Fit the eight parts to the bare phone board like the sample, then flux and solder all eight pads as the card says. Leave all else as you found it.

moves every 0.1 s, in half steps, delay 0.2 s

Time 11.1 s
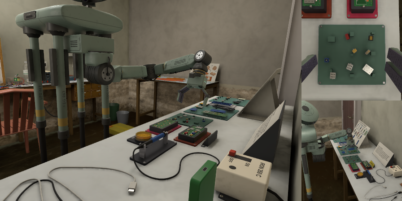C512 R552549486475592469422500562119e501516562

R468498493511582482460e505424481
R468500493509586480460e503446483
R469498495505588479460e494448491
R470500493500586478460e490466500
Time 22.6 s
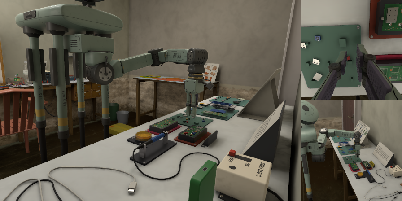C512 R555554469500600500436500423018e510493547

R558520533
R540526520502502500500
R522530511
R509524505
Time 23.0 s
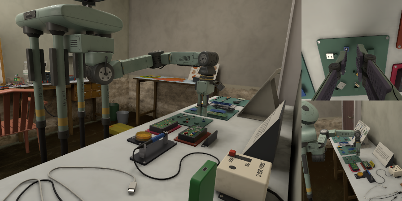C512 R566556476500600499435499424018e510496547

R502510502500500498500
hold
R500500500
hold
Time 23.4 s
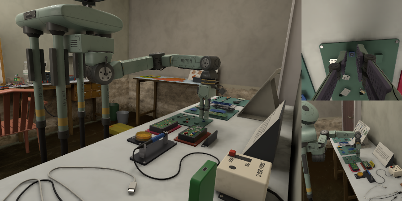C512 R568560477500600500434500425018e511498547

hold
R500506500
R498512500
R498516500500502500500
R500516500
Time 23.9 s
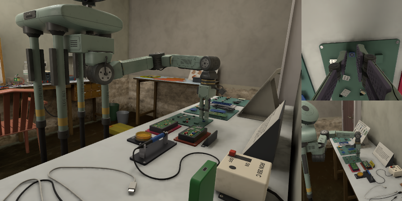C512 R568561477500600500434500425018e511498547

R500512500
hold
R500502500
hold
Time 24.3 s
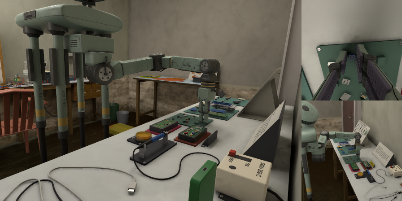C512 R568564477500600500434500425018e511500547

hold
R500500500500500500491
hold
hold
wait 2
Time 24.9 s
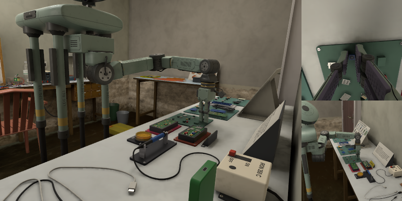C512 R568564477500600500434500425012e511500547

hold
R500488498500500500497
R495474497
R482460489
R462458478500498500500
R439468463500496500500
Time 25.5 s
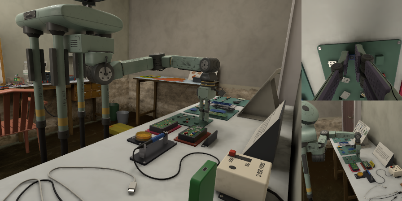C512 R567560476500600500434500425012e511497547

R423484452500496500500
R412494445500496500500e503490491
R410498442
R410502444500496502500
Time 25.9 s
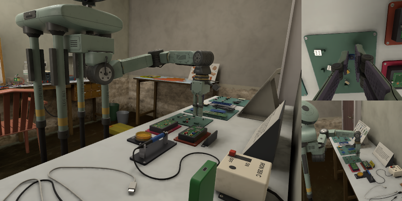C512 R554555468501600500435500424012e510493547

R408502442500496502500
R412500443500496502500
R412500445500496502500
R419502450500496500500
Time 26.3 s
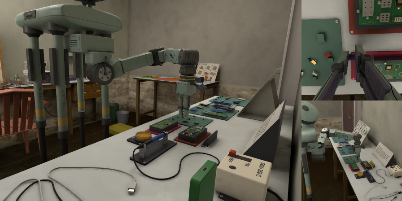C512 R538555457501600500437501422012e511491543

R428506455498496500500
R446510464
R464512477
R482508489
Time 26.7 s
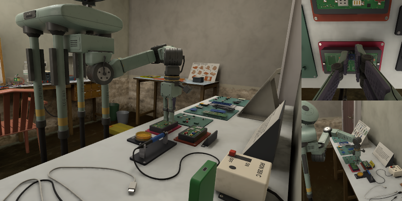C512 R521555446501600500440501420012e515488536

hold
hold
hold
hold
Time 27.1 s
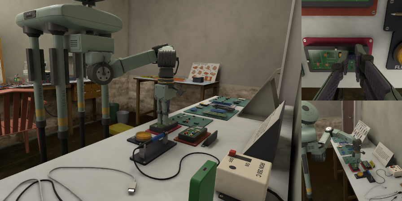C512 R516557443501600500440500420012e516487533

R500506500
R500510502
R500510502
R502508500
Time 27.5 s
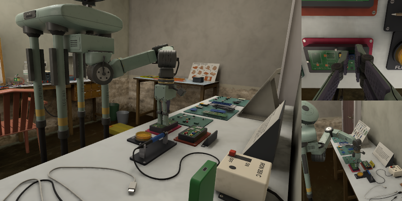C512 R516558443500600500440500420012e516488533

hold
R500502500
R500502500
R500502500500500500503
hold
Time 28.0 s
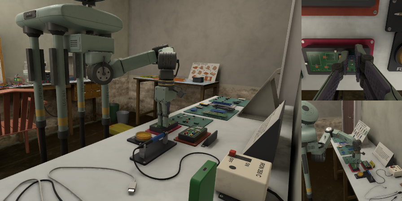C512 R516559443500600500440500420012e516488533

hold
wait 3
R500496500
R500490502
R498492502
